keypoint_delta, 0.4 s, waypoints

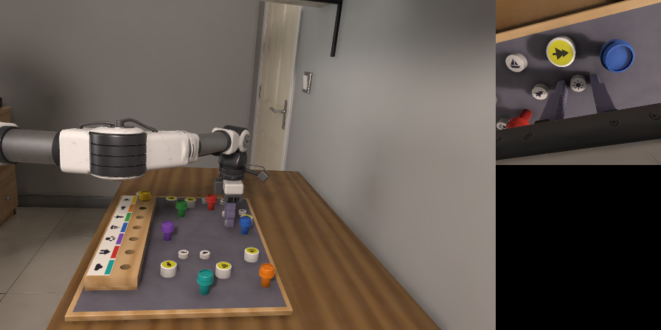R -14 430 935, 1 100 0, 17 0 -99, 35. Base. Camera 459, 2 28 96, 100 -9 0

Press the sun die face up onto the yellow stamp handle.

R500501500505499466494499535 B500500500
